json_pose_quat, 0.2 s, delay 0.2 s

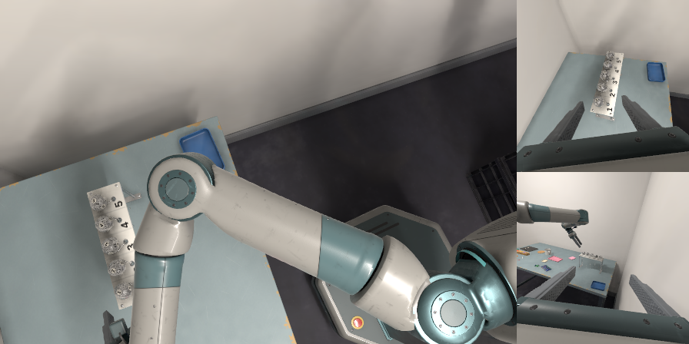R 686 -30 524, -14 95 -27, 99 14 -1, 128. L 300 745 304, 58 15 -80, 25 -97 0, 90. Camera 232 466 1349, 20 -9 -98, -42 -91 0
{"right": {"position": [0.686, -0.030, 0.524], "rotation": [0.460, -0.523, -0.599, -0.394], "gripper": 0.128}, "left": {"position": [0.300, 0.745, 0.304], "rotation": [0.040, -0.941, -0.118, -0.313], "gripper": 0.090}}

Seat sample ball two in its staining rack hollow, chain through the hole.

{"done": true}
